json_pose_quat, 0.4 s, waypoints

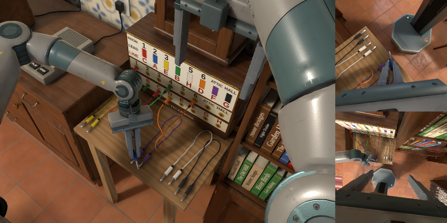R 529 -60 550, 0 0 -100, 6 -100 0, 128. L 489 139 76, -22 -24 -95, -87 49 8, 11. Base. Camera 183 -230 917, 48 37 -79, 64 -77 3
{"right": {"position": [0.529, -0.060, 0.550], "rotation": [0.002, 1.000, 0.028, 0.000], "gripper": 0.128}, "left": {"position": [0.489, 0.139, 0.076], "rotation": [0.157, 0.504, -0.848, 0.046], "gripper": 0.011}, "base": [0.000, 0.000, 0.000]}

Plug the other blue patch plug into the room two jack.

{"right": {"position": [0.529, -0.061, 0.549]}, "left": {"position": [0.507, 0.200, 0.176], "rotation": [0.045, 0.805, -0.588, 0.056], "gripper": 0.000}}
